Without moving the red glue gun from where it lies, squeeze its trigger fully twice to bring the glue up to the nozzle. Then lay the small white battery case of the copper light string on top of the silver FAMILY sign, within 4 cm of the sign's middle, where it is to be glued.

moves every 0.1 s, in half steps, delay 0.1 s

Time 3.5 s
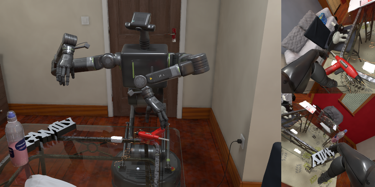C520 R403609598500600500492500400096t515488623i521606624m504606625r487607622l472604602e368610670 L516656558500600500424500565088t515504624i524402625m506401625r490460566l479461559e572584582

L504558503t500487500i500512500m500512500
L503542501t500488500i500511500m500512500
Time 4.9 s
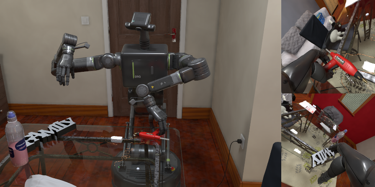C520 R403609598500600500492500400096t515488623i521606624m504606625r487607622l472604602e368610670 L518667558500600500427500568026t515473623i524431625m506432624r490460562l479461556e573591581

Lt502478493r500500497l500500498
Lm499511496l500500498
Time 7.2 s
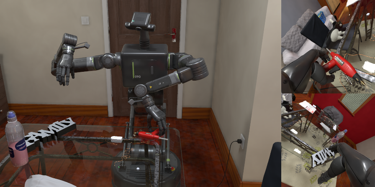C520 R403609598500600500492500400096t515488623i521606624m504606625r487607622l472604602e368610670 L517667558500600500425500566046t515483624i524422626m506421625r490460566l478461559e570591581

L506498499t501500500i500502500m500503500
L506498499498504501500t501488498i499504499m500502499r500499498l501499498
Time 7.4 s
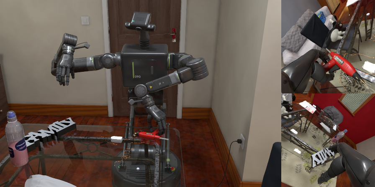C520 R403609598500600500492500400096t515488623i521606624m504606625r487607622l472604602e368610670 L517667558500600500425500566038t515480624i524427626m506428626r490460566l478461560e571591581

Lt502476494i499508497m500505497r500500497
L504498500t502471492i499512497m499509496r500500497l501500497
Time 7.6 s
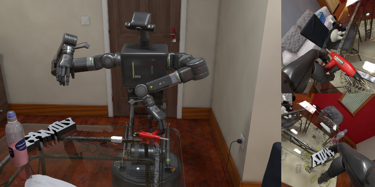C520 R403609598500600500492500400096t515488623i521606624m504606625r487607622l472604602e368610670 L517667558500600500426500567038t515481624i524427626m506428626r490460566l479461559e571590581

Lt502477493i499512497m499510497r500500497l500500497
Lt503479493i498516496m499513496r500500497
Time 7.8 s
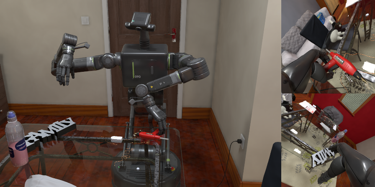C520 R403609598500600500492500400096t515488623i521606624m504606625r487607622l472604602e368610670 L517667558500600500426500567029t515473623i524429625m506429624r490460564l479460558e572590581

Lt503480494r500500497l501500498
Li498516496r500500497l501499498
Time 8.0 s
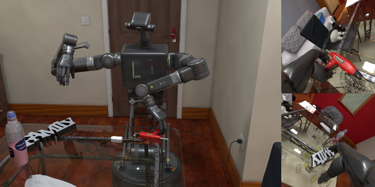C520 R403609598500600500492500400096t515488623i521606624m504606625r487607622l472604602e368610670 L518667558500600500426500567027t514472623i524429625m506431624r490460562l479460556e572590581

Lt503478493m500510497l500499498
Lr500499497l500500498
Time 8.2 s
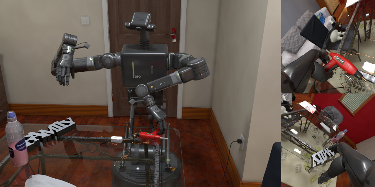C520 R403609598500600500492500400096t515488623i521606624m504606625r487607622l472604602e368610670 L518667558500600500426500567026t515473623i523431625m506432624r490460560l479460555e572590581

Ll500500498
hold
Lt502482494i499511497m500508497
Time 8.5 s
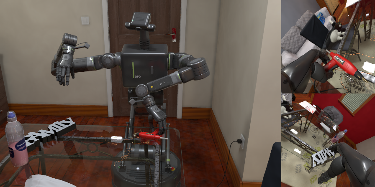C520 R403609598500600500492500400096t515488623i521606624m504606625r487607622l472604602e368610670 L518667558500600500426500567026t514473623i523431625m506432624r491459557l479460552e572590581

Lt501493498i500504499m500503499
L499498503t500501500i500499500m500499500r500500501l500500501
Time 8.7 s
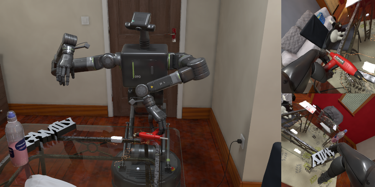C520 R403609598500600500492500400096t515488623i521606624m504606625r487607622l472604602e368610670 L518667558500600500426500567027t514473623i523431625m507432624r491459557l479460552e572590581

L497498504500498500500i500499500
L495498504500496500500t500499500i500499500m500499500
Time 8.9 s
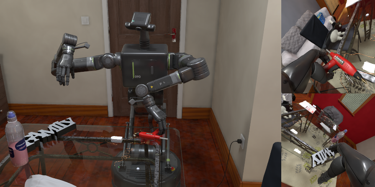C520 R403609598500600500492500400096t515488623i521606624m504606625r487607622l472604602e368610670 L517667558500600500426500567035t515478624i524428625m507429625r491459558l479460552e572590581

L497498504501496502500t500498499i500499499m500500499
L497498504501496502500t500501499i500497499m500497499r500500501l500500501
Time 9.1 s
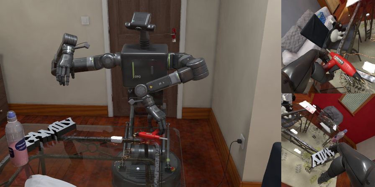C520 R403609598500600500492500400096t515488623i521606624m504606625r487607622l472604602e368610670 L517667558500600500425500566038t515480624i524426625m507427625r491459558l478460553e571591581

Lt500508500i500490500m500491500r500501503l500500502
L501496502t500512500i500486500m500486500r500502503l500500503
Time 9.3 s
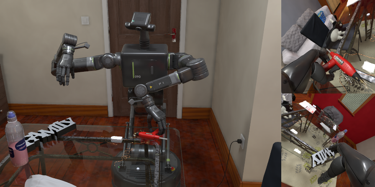C520 R403609598500600500492500400096t515488623i521606624m504606625r487607622l472604602e368610670 L516667558499600500424500565041t515481624i524424625m507425624r491459559l478460553e571591581

L501490502i500491500m500490500r500502503l500500503
L501480502t500505500i500498500m500497500r500500502l500500503
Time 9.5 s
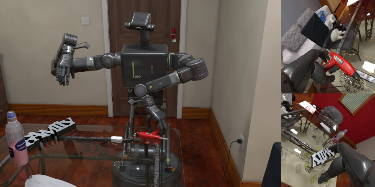C520 R403609598500600500492500400096t515488623i521606624m504606625r487607622l472604602e368610670 L516667558499600500424500565059t515489624i524415625m507416625r491461561l478460555e570591581

L503462501i500502500r500500502
L503448501t500499500l500500502
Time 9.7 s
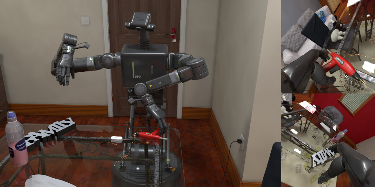C520 R403609598500600500492500400096t515488623i521606624m504606625r487607622l472604602e368610670 L516665558500600500424500565062t515492624i524414625m507414625r491461562l478460557e571590581

L503456501r500500502
Lr499499503l501501502
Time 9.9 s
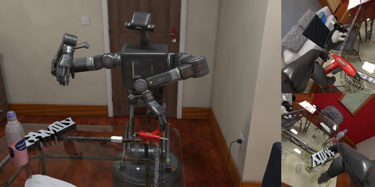C520 R403609598500600500492500400096t515488623i521606624m504606625r487607622l472604602e368610670 L516659558499600500424500565061t515491624i524415625m507415625r491461563l478460558e572588581

hold
L501498502
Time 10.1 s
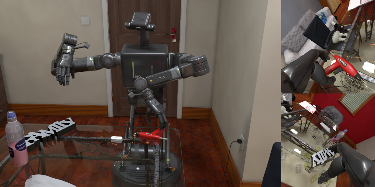C520 R403609598500600500492500400096t515488623i521606624m504606625r487607622l472604602e368610670 L516658558499600500424500565061t515491624i524415625m507415625r490461565l479460559e572586582

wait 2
Ri501500500r500494501l500499500
Ri502500500m501500500r500467498l502482507
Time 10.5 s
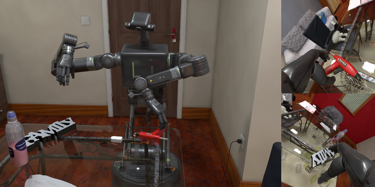C520 R403609598500600500492500400096t515488623i521606624m504606625r487607622l472604602e368610670 L516658558499600500424500565061t515491624i524415625m507415625r490460566l479461560e572586582

Rm502500500r502438474l505451500
Rm502500500r502445453l507438474
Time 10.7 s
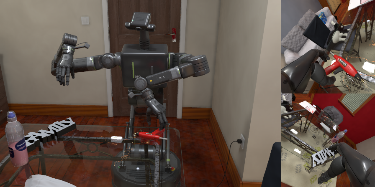C520 R403609598500600500492500400096t515488623i522605624m504606625r487595623l472600604e368610670 L516658558499600500424500565061t515491624i524415625m507415625r490460566l479461560e572586582

Ri501500500r503470452l505457455
Rl503484459
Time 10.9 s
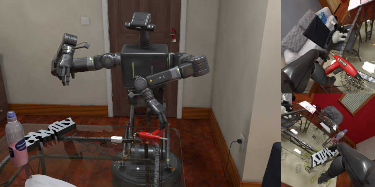C520 R403609598500600500492500400096t515488623i523606624m506606625r489546597l476554602e368610670 L516658558499600500424500565061t515491624i524415625m507415625r490460566l479461560e572586582

Rl500499480
hold
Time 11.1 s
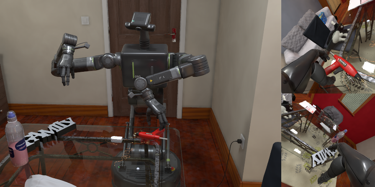C520 R403609598500600500492500400096t515488623i524605624m506606625r490540572l478538567e368610670 L516658558499600500424500565061t515491624i524415625m507415625r490460566l479461560e572586582

R513500494t500505501i500492501m500495500r500501496l500501498 L505484502500502500500
R535508475t500510501i500486501m500489500 L512454501500508500500e515468508
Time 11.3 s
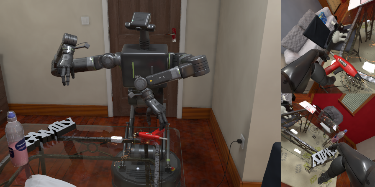C520 R403609598500600500492500400096t515488623i524605624m506606625r490540570l478538561e368610670 L516658558499600500424500565061t515491624i524415625m507415625r490460566l479461560e572586582

R559516457498502501500t500511501i500486500m500488500 L527426501500512500500e534448517
R576524445498504501500t500513500i500489500m500488500 L548416504500516500500
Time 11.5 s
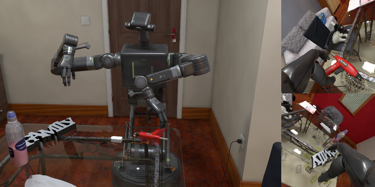C520 R405610596500600500492500400091t515493624i524597626m506601625r490540567l478539560e367605671 L517655558500600500425500567061t515491624i524415625m507415625r490460566l479461560e573584582

R587532437t500513500i500495500m500488500e533306491 L568418503500518500500
R592538433t500511500i500494500m500489500e551326448 L581428504500518500500
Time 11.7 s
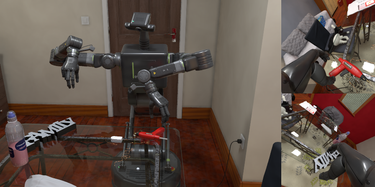C520 R412612590500600500491500400076t515500624i524589625m506593625r490541566l478539560e368588674 L521647558500600500429500570061t515491624i524415625m507415625r490460566l479461560e579578585

R594542432499502498500t500506500i500495500m500495500e557366414 L589440502500518500500
R589544432t500503500i500498500 L594446502500518500500
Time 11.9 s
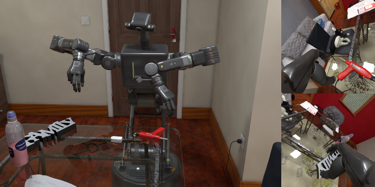C520 R421616584499600501490500400063t515508624i524586625m506586625r490541566l478539560e373569669 L529639559500600500434500575061t515491624i524415625m507415625r490460566l479461560e589575589

R588546434496504497500t500513499i500494500m500494499r500500498l501500498 L596454506500518500500
R587548435t500502500i500499500m500498500r500499500l501500500 L598458507500518500500
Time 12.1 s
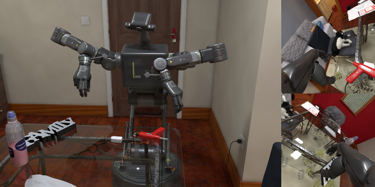C520 R430621577499600501489501401058t515511624i524583625m506584625r490541566l478539560e380557659 L538634559499600500439500579061t515491624i524415625m507415625r490460566l479461560e599573595

R587552437497502499500t500498500e560486374 L593462505499518498500
R586556438497502499500r500500501e543528371 L577472504499516498500
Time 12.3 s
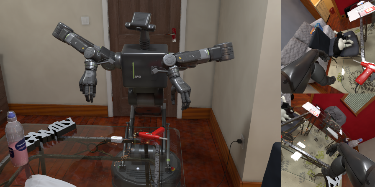C520 R438626570499600500488500401048t515517624i524580625m506580625r490540565l479539559e388551647 L548630560499600500444500583061t515491624i524415625m507415625r490460566l479461560e610574602

R581564438e536554375 L552482502500512500500
R578568439497502499500e537570381 L525490502
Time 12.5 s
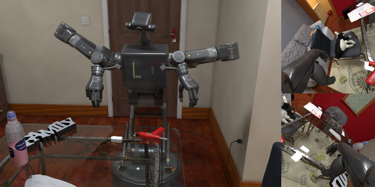C520 R447631564499600500488500401054t515512624i524582625m506582625r490540566l479539560e393553635 L556627560500600500449500586061t515491624i524415625m507415625r490460566l479461560e618575608

R573574444497504499500e537586390
R568580448e541584403
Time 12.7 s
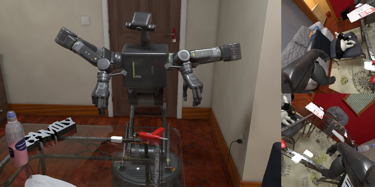C520 R455638558499600500487500401055t515511624i524582625m506582625r490540566l479539560e397559623 L559626560499600500451500587061t515491624i524415625m507415625r490460566l479461560e621576612

R555580457e531598421 Le496492500
R541570470497502499500e513608443
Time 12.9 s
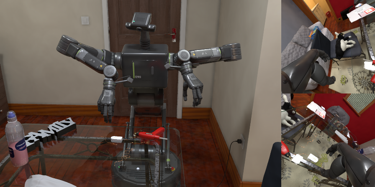C520 R462646553499600500486500401056t515511624i524582625m506582625r490540566l479539560e401567613 L559626560499600500451500587061t515491624i524415625m507415625r490460566l479461560e621576612

R521550484e500594467
R508526494
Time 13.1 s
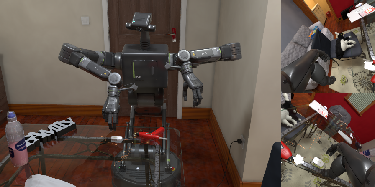C520 R467654549499600500485499401056t515511624i524582625m506582625r490540566l479539560e403578606 L559626560499600500451500587061t515491624i524415625m507415625r490460566l479461560e621575612

R502506499
hold
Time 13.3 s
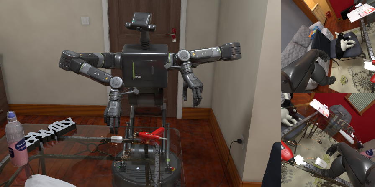C520 R468658548499600499485499401056t515511624i524582625m506582625r490540566l479539560e403584605 L559626560499600500451500587061t515491624i524415625m507415625r490460566l479461560e621575612

hold
hold
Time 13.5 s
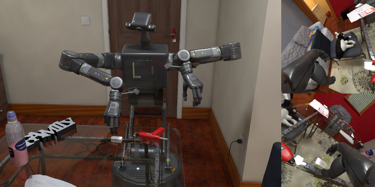C520 R468657548499600499485499401056t515511624i524582625m506582625r490540566l479539560e403584605 L559626560499600500451500587061t515491624i524415625m507415625r490460566l479461560e621575612

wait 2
R499496503
hold
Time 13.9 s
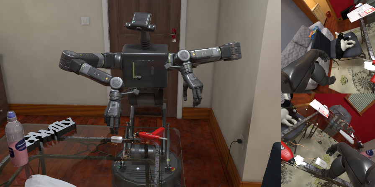C520 R468657548500600499485499401056t515511624i524582625m506582625r490540566l479539560e403584605 L559626560499600500451500587061t515491624i524415625m507415625r490460566l479461560e621575612

hold
hold
R495524503t500506500i500495500m500495500
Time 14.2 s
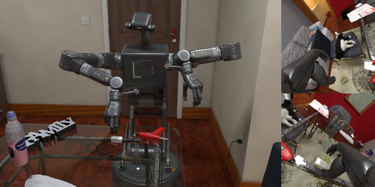C520 R468657548500600499485499401056t515511624i524582625m506582625r490540566l479539560e403584605 L559626560499600500451500587061t515491624i524415625m507415625r490460566l479461560e621575612

R490546502
R488542503i500495500m500495500 L496498502
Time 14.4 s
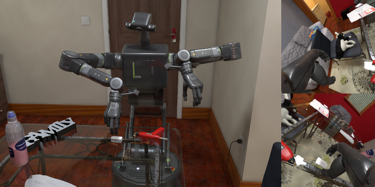C520 R467660548499600499485499401051t515514624i524580625m506579625r490540566l479539560e403584605 L559626560499600500451500587061t515491624i524415625m507415625r490460566l479461560e621575612

R494514501499500498500t500504500i500495500m500495500
Rt500504500i500495500m500495500
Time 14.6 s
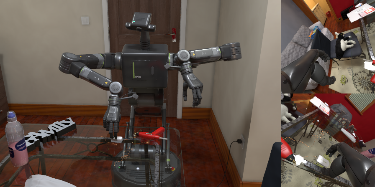C520 R466664548500600499485499401045t515517624i524577625m506577625r490540566l479539560e403587604 L559626560499600500451500587061t515491624i524415625m507415625r490460566l479461560e621575612

Ri500495500m500495500
Rt500504500i500495500m500495500
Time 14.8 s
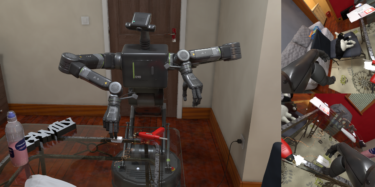C520 R466664548500600499485499401039t515519624i524573625m506573625r490540566l479539560e402587604 L559626560499600500451500587061t515491624i524415625m507415625r490460566l479461560e621575612

Rt500504500i500495500m500495500 L501498502
Rt500504500i500495500m500495500
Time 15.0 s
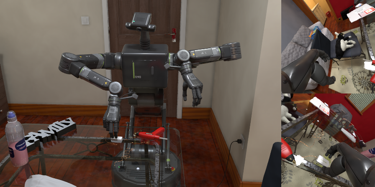C520 R467664548500600499485499401034t515521624i524570625m506570625r490540566l479539560e402587604 L559626560499600500451500587061t515491624i524415625m507415625r490460566l479461560e621575612

Rt500504500i500495500m500495500
R499498503t500504500i500495500m500495500
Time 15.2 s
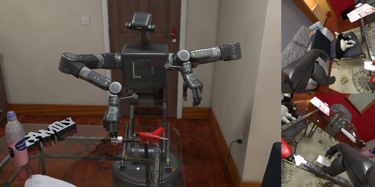C520 R467664548500600499485499401028t515524624i524567625m506567625r490540566l479539560e402587604 L559626560499600500451500587061t515491624i524415625m507415625r490460566l479461560e621575612

Rt500504500i500495500m500495500
Rt500504500i500495500m500495500
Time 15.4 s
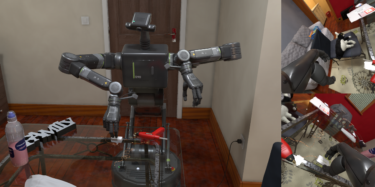C520 R467664548500600499485499401023t515526624i524564625m506564625r490540566l479539560e402587604 L559626560499600500451500587061t515491624i524415625m507415625r490460566l479461560e621575612

Rt500505500i500495500m500495500
Rt500505500i500495500m500495500
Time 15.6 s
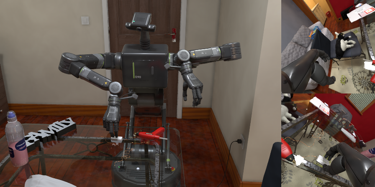C520 R466664548500600499485499401018t515528624i524561626m506561625r490540566l479539560e402587604 L559626560499600500451500587061t515491624i524415625m507415625r490460566l479461560e621575612

Rt500505500i500495500m500495500
Rt500505500i500494500m500495500
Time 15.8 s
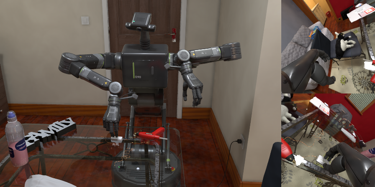C520 R466664548500600499485499401011t515531624i524558626m506558626r490540566l479539560e402587604 L559626560499600500451500587061t515491624i524415625m507415625r490460566l479461560e621575612

Rt499505500i500494500m500495500
Rt499505500i500495500m500495500
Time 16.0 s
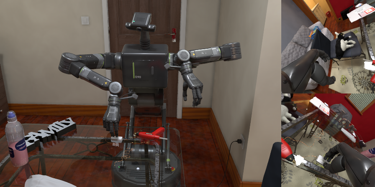C520 R466664548500600499485499401005t516534624i524555626m506554626r490540566l479539560e402587604 L559626560499600500451500587061t515491624i524415625m507415625r490460566l479461560e621575612

Rt500496500i500508500m500508500
Rt500489500i500517501m500516500
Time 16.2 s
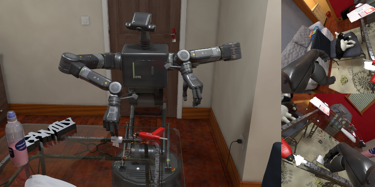C520 R466664548500600499485499401000t515537625i524552626m506552626r490540566l479539560e402587604 L559626560499600500451500587061t515491624i524415625m507415625r490460566l479461560e621575612

Rt500484500i500518500m500520500
Rt500482500i500519499m500519500
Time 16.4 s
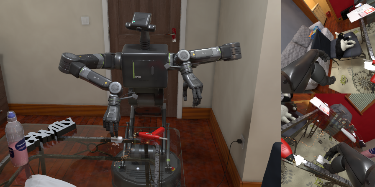C520 R466664548500600499485499401019t515530625i524564626m506563626r490540566l479539560e402587604 L559626560499600500451500587061t515491624i524415625m507415625r490460566l479461560e621575612

Rt500484500i500516499m500516500
hold
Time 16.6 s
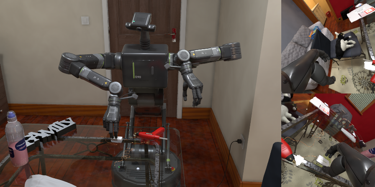C520 R466664548500600499485499401041t515519625i524574626m506575626r490540566l479539560e402587604 L559626560499600500451500587061t515491624i524415625m507415625r490460566l479461560e621575612

hold
hold
